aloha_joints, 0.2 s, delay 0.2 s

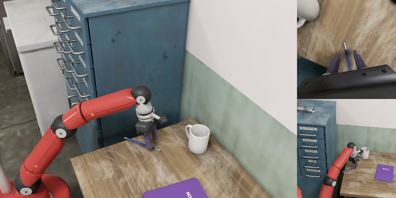R joints 15 29 -17 41 4 100 23, 570 -241 40, 13 -17 -98, -79 -61 0, 42. Torso joints 110. Camera 168 -1013 897, 36 72 -59, 90 -44 1
[0.270, 0.505, -0.300, 0.709, 0.065, 1.749, 0.409, 0.38, 0.110]

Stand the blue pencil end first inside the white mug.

[0.244, 0.464, -0.302, 0.852, 0.051, 1.649, 0.417, 0.38, 0.110]
